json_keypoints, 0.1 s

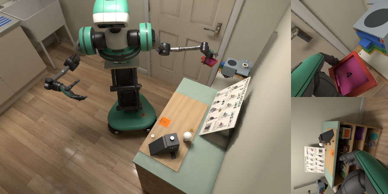R 346 -250 1103, -22 96 16, 71 27 -65, 96, tips 15 -12 123, 21 106 124, 4 106 125, -13 107 122, -28 104 102. L -34 726 923, -1 -1 -100, 69 -72 0, 89, tips 14 4 125, 23 -101 125, 6 -100 125, -10 -43 56, -22 -42 51. Base. Camera 1150 178 2064, -59 0 -81, 5 100 -4
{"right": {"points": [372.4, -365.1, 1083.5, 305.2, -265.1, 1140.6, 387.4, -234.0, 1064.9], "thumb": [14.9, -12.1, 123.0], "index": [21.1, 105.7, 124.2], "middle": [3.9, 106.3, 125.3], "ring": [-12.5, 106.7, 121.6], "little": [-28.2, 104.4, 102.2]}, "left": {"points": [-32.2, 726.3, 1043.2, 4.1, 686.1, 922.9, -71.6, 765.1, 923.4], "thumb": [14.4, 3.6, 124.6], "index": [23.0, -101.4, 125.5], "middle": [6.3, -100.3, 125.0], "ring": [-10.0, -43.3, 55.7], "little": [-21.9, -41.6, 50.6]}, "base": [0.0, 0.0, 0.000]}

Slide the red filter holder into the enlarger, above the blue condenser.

{"right": {"points": [372.7, -365.3, 1083.8, 305.5, -265.3, 1140.9, 387.7, -234.2, 1065.2], "thumb": [14.9, -12.0, 123.1], "index": [21.1, 105.6, 124.3]}, "left": {"points": [-66.7, 743.0, 1043.0, -30.6, 714.2, 922.5, -106.2, 771.6, 923.5], "thumb": [15.9, -34.2, 124.2], "index": [21.7, -83.3, 128.5], "middle": [6.5, -80.9, 124.8], "ring": [-10.2, -43.6, 55.5], "little": [-21.1, -40.8, 51.3]}, "base": [0.1, 0.0, 0.000]}
